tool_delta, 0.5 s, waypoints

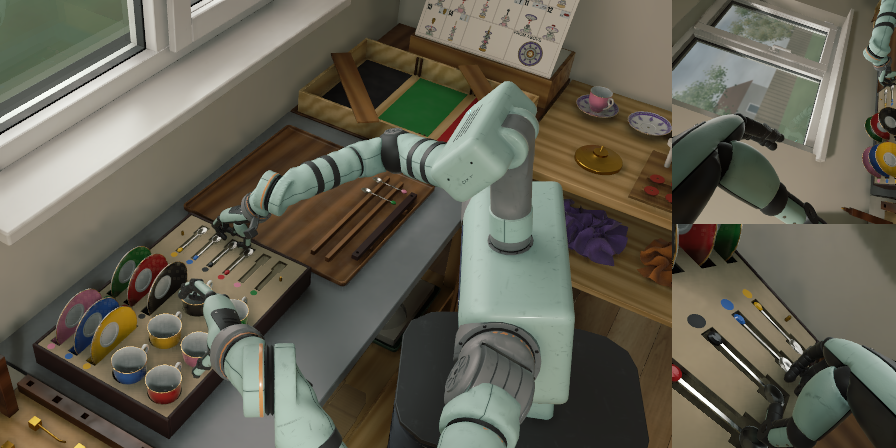R -137 1211 1368, 1 100 0, -84 0 54, 16, tips 14 20 90, 14 60 91, 6 37 60. L -123 808 741, -54 77 34, 18 50 -84, 81, tips 13 10 103, 18 -89 104, 3 -90 105. Camera 1259, 4 64 77, 100 -7 0

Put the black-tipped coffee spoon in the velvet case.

R496500483500500500496t500503500i500495499m500500501 L500500500t500500500i500500500m500500500
